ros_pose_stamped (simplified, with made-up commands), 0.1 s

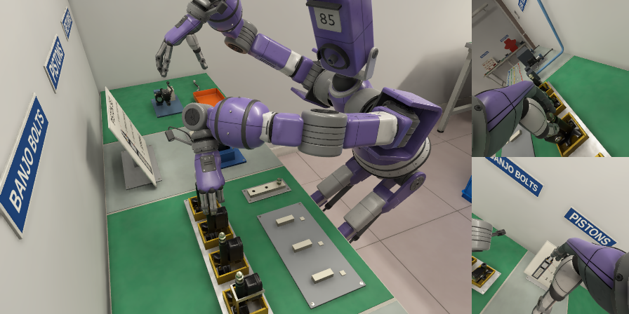R 586 -121 1182, 0 0 -100, 100 0 0, 96, tips 15 -12 123, 21 106 124, 4 106 125, -13 107 122. L 625 172 931, -1 -1 -100, -14 -99 1, 21, tips 15 -29 125, 24 -65 125, 6 -65 125, -10 -40 66. Base. Camera 733 726 1491, -26 -76 -59, -94 35 -4
right_pose: {position: {x: 0.5861, y: -0.1207, z: 1.1823}, orientation: {x: 0.707, y: 0.707, z: 0.000, w: 0.000}}
right_gripper: {position: 0.0960}
right_thumb: {thumb_x: 0.0149, thumb_y: -0.0120, thumb_z: 0.1231}
right_index: {index_x: 0.0211, index_y: 0.1056, index_z: 0.1242}
right_middle: {middle_x: 0.0039, middle_y: 0.1063, middle_z: 0.1253}
right_ring: {ring_x: -0.0125, ring_y: 0.1067, ring_z: 0.1216}
left_pose: {position: {x: 0.6249, y: 0.1719, z: 0.9315}, orientation: {x: 0.998, y: -0.069, z: -0.004, w: 0.003}}
left_gripper: {position: 0.0208}
left_thumb: {thumb_x: 0.0148, thumb_y: -0.0292, thumb_z: 0.1249}
left_index: {index_x: 0.0235, index_y: -0.0650, index_z: 0.1252}
left_middle: {middle_x: 0.0064, middle_y: -0.0649, middle_z: 0.1254}
left_ring: {ring_x: -0.0101, ring_y: -0.0401, ring_z: 0.0659}
base: {forward: 0.0000, left: 0.0000, turn_left: 0.000}

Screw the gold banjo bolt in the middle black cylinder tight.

right_pose: {position: {x: 0.5862, y: -0.1206, z: 1.1820}, orientation: {x: 0.707, y: 0.707, z: 0.000, w: 0.000}}
left_pose: {position: {x: 0.6259, y: 0.1716, z: 0.9325}, orientation: {x: 0.990, y: 0.140, z: -0.001, w: 0.000}}
left_gripper: {position: 0.0212}
left_thumb: {thumb_x: 0.0149, thumb_y: -0.0292, thumb_z: 0.1249}
left_index: {index_x: 0.0235, index_y: -0.0649, index_z: 0.1252}
left_middle: {middle_x: 0.0065, middle_y: -0.0654, middle_z: 0.1255}
left_ring: {ring_x: -0.0101, ring_y: -0.0401, ring_z: 0.0660}
base: {forward: 0.0000, left: 0.0001, turn_left: 0.000}
